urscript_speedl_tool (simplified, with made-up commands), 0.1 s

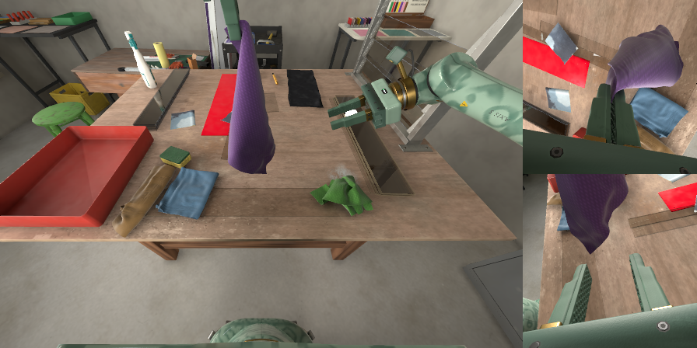R 183 251 392, -87 48 10, 9 -5 100, 40. L -46 75 389, 6 91 41, 2 41 -91, 2. Base. Head 0 50. Camera 497, 0 77 64, 100 0 0

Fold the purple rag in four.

right: speedl(in_tool([0.000, 0.000, 0.000, 0.00, 0.00, 0.00]), a=5)
right: rq_move(161)
left: speedl(in_tool([0.000, 0.000, 0.000, 0.00, 0.00, 0.00]), a=5)
left: rq_move(255)
set_base([0.000, 0.000, 0.00])
set_head([0.00, 0.00])
